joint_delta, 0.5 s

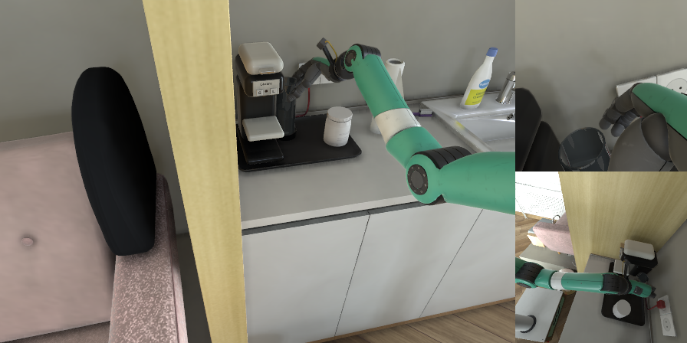R joints 92 47 63 17 -57 37, 158 -885 179, 62 -32 -72, -45 -89 2, 95, tips 22 0 153, 30 115 155, 6 115 154. Camera 534 54 656, -20 -75 -63, -96 27 -1

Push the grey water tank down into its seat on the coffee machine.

R536497585519411494501t500500500i500501500m500501500
